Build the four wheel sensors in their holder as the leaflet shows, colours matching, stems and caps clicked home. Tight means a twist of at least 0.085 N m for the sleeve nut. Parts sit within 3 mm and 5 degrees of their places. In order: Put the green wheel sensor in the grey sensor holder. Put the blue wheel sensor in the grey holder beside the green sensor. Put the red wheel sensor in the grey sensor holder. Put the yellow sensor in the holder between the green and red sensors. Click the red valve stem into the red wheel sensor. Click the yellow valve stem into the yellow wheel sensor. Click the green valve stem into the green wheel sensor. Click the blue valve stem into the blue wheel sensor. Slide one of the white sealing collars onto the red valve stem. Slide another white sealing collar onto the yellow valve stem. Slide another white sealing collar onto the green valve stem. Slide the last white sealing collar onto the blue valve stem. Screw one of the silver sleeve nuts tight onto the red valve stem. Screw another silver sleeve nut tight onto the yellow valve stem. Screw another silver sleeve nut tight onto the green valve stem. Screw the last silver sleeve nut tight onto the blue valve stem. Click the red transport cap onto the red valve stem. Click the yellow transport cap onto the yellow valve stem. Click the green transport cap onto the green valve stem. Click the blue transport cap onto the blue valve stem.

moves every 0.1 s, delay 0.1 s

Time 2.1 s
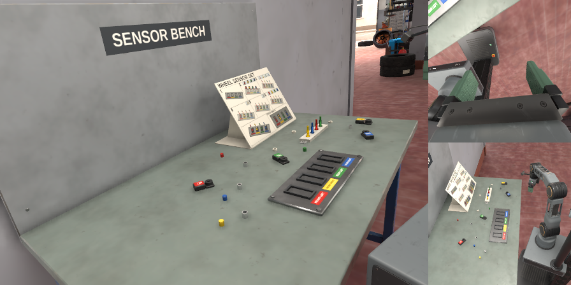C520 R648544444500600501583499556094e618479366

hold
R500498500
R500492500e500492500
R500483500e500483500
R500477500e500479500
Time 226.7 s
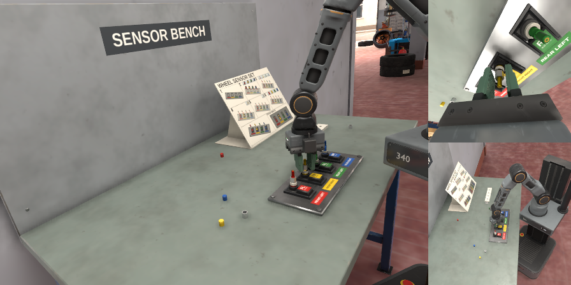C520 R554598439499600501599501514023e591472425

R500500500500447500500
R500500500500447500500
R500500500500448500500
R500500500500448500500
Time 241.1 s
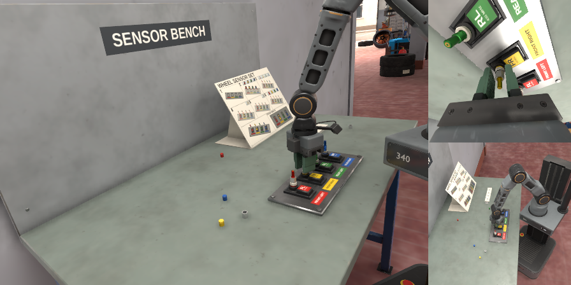C520 R554598439499600501549501413023e590473426

R500500500500448500500
R500500500500447500500
R500500500500447500500
R500500500500448499500
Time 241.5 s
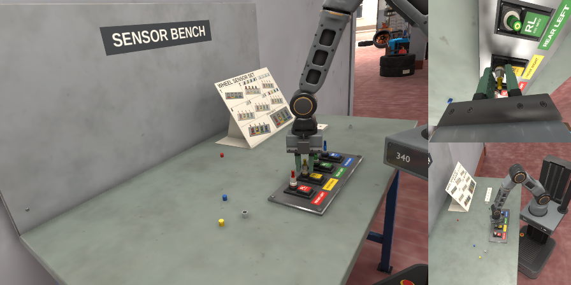C520 R554598439499600501594501466023e590473426

R500500500500448499500
R500500500499448500500
R500500500499448500500
R500500500500448500500
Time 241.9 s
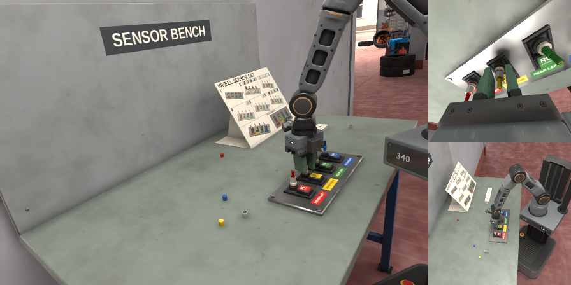C520 R554598439499600500585501553023e590473426

R500500500500448500500
R500500500500448500500
R500500500500448500500
R500500500500447500500
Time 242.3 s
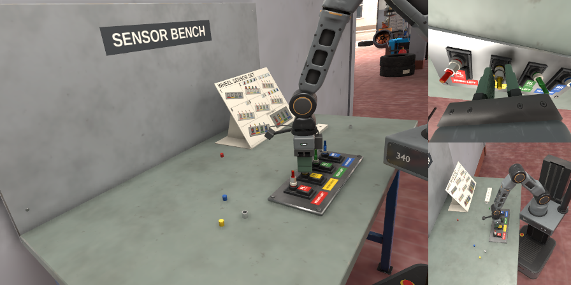C520 R554598439499600500521500598023e590473426

R500500500500447500500
R500500500500448500500
R500500500500448500500
R500500500500448500500
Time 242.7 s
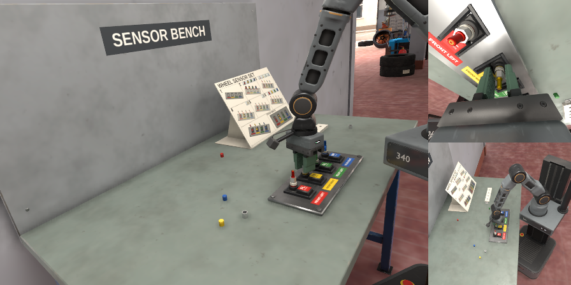C520 R554599439499600500452499588023e590473426

R500500500500448500500
R500500500500448500500
R500500500500448500500
R500500500500448500500
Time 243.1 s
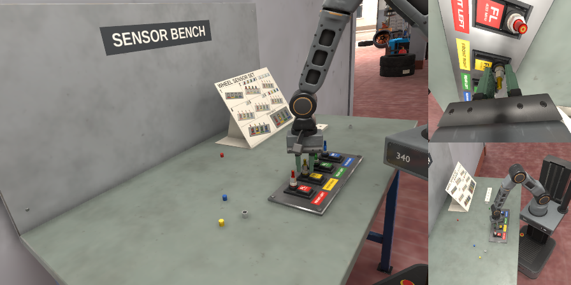C520 R554599439499600500401499517023e590473426

R500500500500451500500
R500500500500470500500
R500500500500490500500
hold
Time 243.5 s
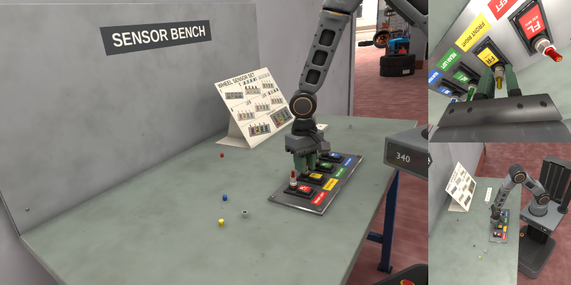C520 R554599439499600501407500462023e590473426

R500500500500500500477
hold
hold
hold
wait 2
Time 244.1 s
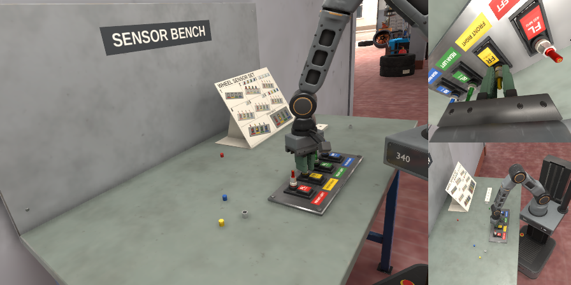C520 R554599439499600501408500461014e590473426

hold
hold
R500499500500523500500
R500500500500545500500
R500500500500552500500
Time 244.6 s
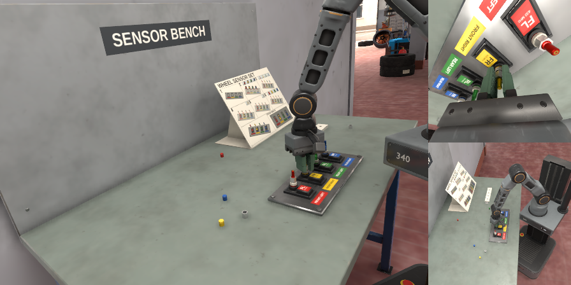C520 R554598439499600500403500474013e590473426

R500500500500552500500
R500500500500552500500
R500500500500550500500
R500500500500537500500
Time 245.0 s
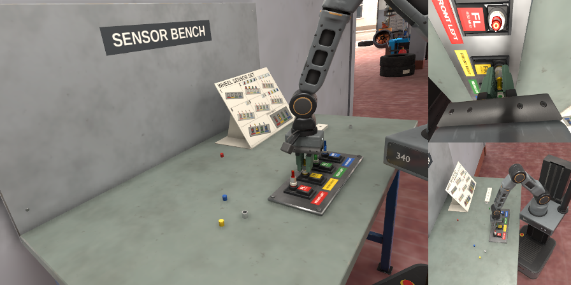C520 R554599439499600500420499560013e590473426

R500500500500524500500
R500500500500519500500
R500500500500517500500
R500500500500517500500
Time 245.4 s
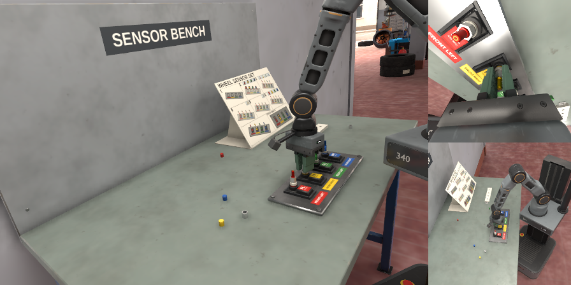C520 R554599439499600500448499586013e590473426

R500500500500520500500
R500500500500532500500
R500500500500545500500
R500500500500551500500
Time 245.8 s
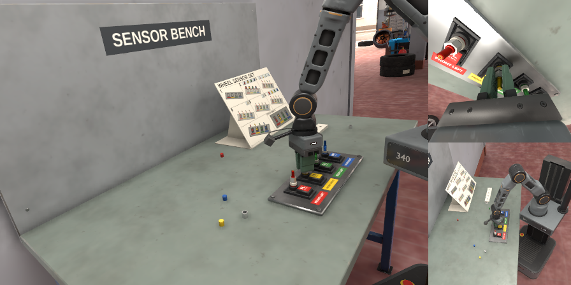C520 R554599439499600500488500599013e590473426

R500500500500552500500
R500500500500553500500
R500500500500553500500
R500500500500552500500
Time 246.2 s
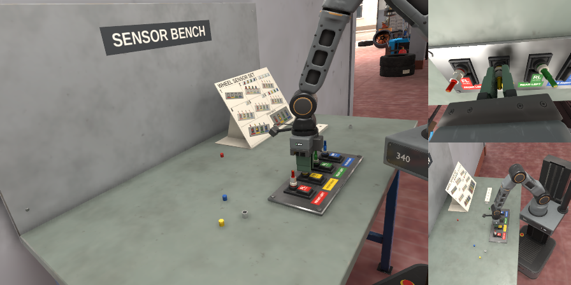C520 R554599439499600500555500583013e590473426

R500500500500552500500
R500500500500552500500
R500500500500552500500
R500500500500553500500
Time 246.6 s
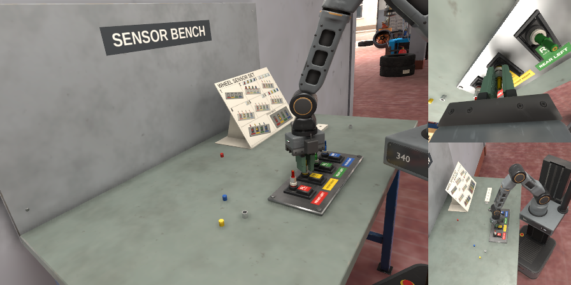C520 R554599439499600500600501508013e590473426

R500500500500553500500
R500500500500552500500
R500500500500550500500
R500500500500537500500
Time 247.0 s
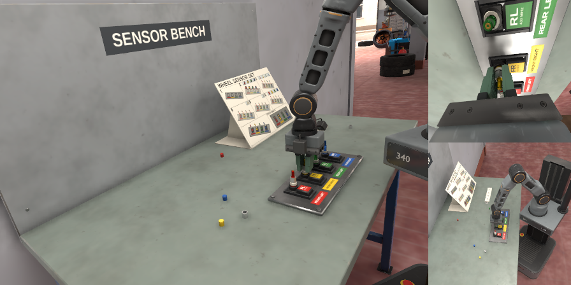C520 R554599439499600500575501434013e590473426

R500500500500524500500
R500500500500519500500
R500500500500517500500
R500500500500517500500
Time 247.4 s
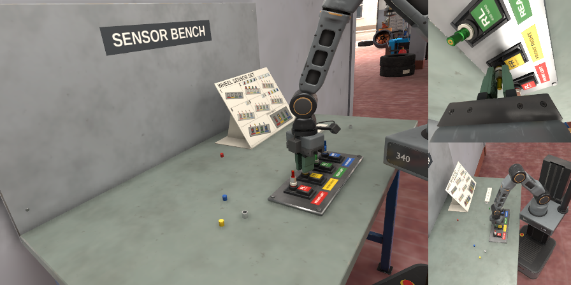C520 R554599439499600500544501410013e590473426

R500500500500520500500
R500500500500532500500
R500500500500541500510
R500500500500529500500
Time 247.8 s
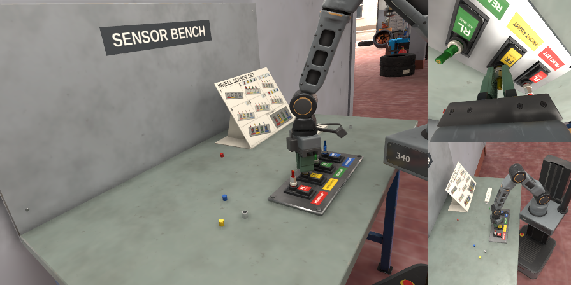C520 R554599439499600500504500400013e590473426

hold
hold
hold
hold
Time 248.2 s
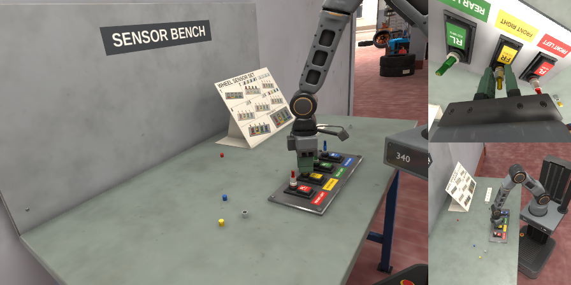C520 R554599439499600500487500401023e590473426

hold
hold
R500500499500478500500
R500500499500456500500
R500500500500448500500
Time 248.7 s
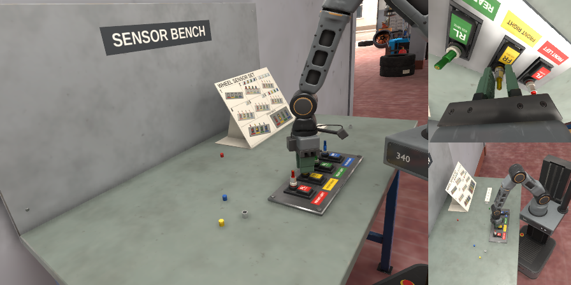C520 R554599439499600500510500401023e590473426

R500500501500448500500
R500500500500448500500
R500500500500448500500
R500500500500448500500
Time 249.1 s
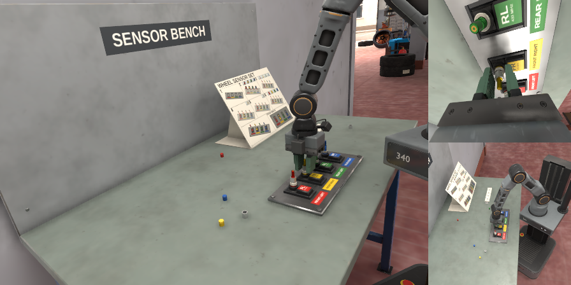C520 R554599439499600500579501438023e590473426

R500500500500447500500
R500500500500447500500
R500500500500448500500
R500500500500448500500
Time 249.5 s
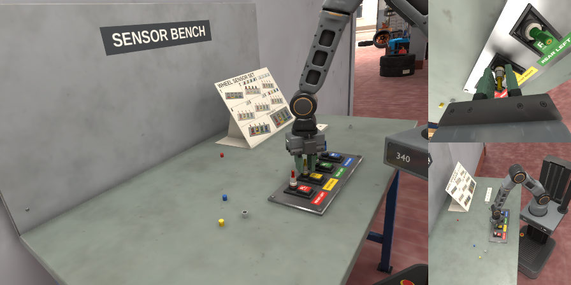C520 R554599439499600500600501505023e590473426

R500500500500448500500
R500500500500448500500
R500500500500448500500
R500500500500448500500
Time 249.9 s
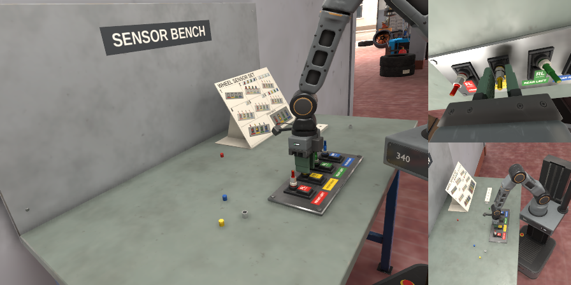C520 R554599439499600500558500581023e590473426

R500500500500448500500
R500500500500448500500
R500499500500448500500
R500499500500447500500
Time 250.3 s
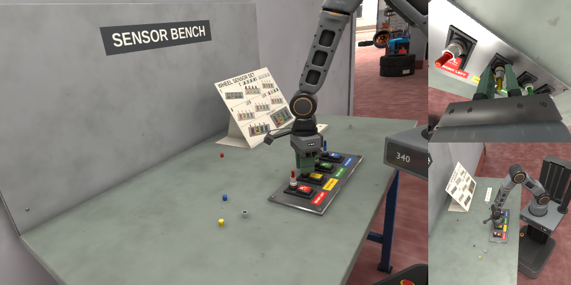C520 R554599439499600500482500598023e590473426

R500500500500447500500
R499500500500448500500
R500500500500448500500
R500500500500448500500
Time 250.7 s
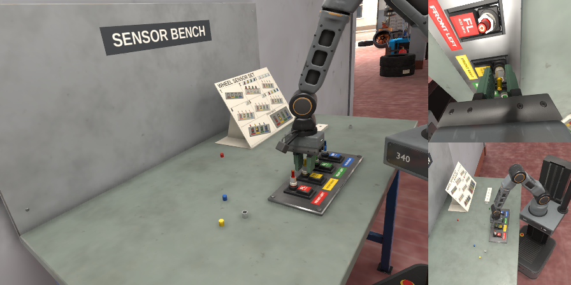C520 R554599439499600500416499555023e590473426

R500500500500448500500
R500500500500448500500
R500500500500452500500
R500500500500470500500
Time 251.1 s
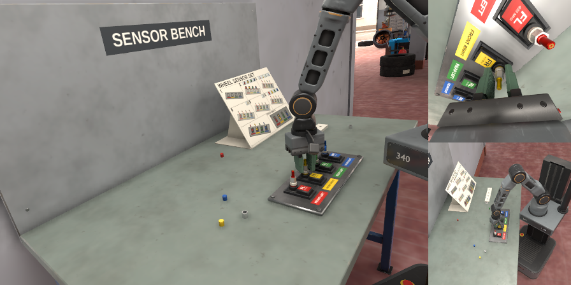C520 R554599439500600500402500479023e590473426

R500500500500490500500
hold
R500500500500500501477
hold
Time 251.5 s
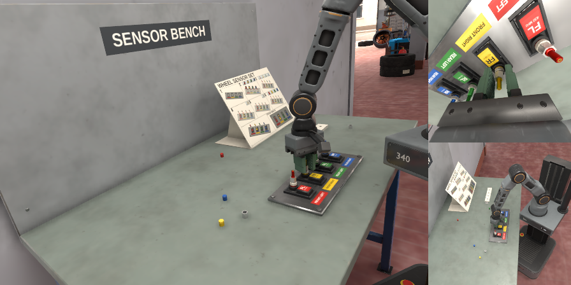C520 R554599439500600500408500462023e590473426

hold
hold
hold
hold
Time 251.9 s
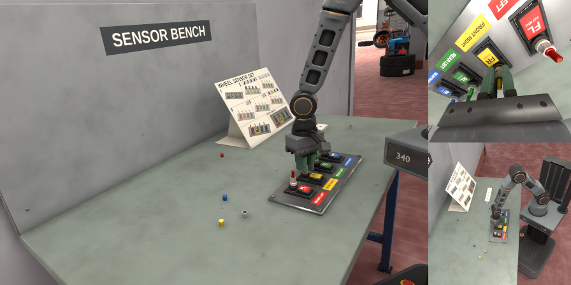C520 R554599439499600500408499462013e590473426

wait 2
R500500500500522500500
R500500500500545500500
R500500500500552500500
R500500500500552500500
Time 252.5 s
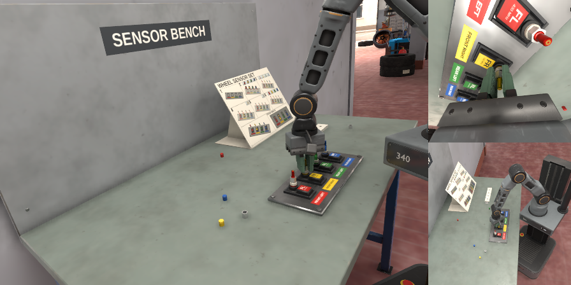C520 R554599439499600500400499505013e590473426

R500500500500553500500
R500500500500553500500
R500500500500552500500
R500500500500552500500
